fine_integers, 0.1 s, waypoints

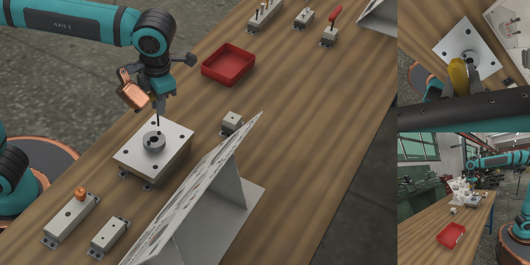R 452 367 175, 0 0 -100, 100 -9 0, 17. Camera 1228 -81 1041, -55 41 -73, 58 82 2
45210,36652,17488,23140,21204,-24,1741

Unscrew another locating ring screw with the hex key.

45286,36675,15719,23385,20932,-40,14
